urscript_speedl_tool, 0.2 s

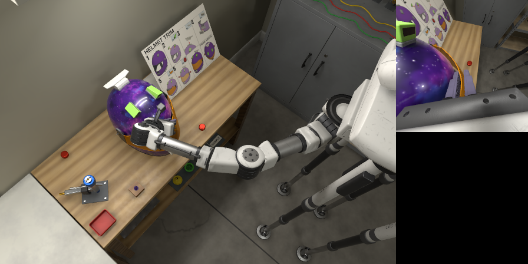R -46 1084 583, 41 68 60, 91 -25 -33, 11. Base. Camera 2083, 5 89 44, 100 -5 0

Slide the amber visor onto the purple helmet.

speedl(in_tool([0.004, 0.001, -0.003, 0.00, 0.00, 0.00]), a=5)
rq_move(224)
set_base([0.000, 0.000, 0.00])
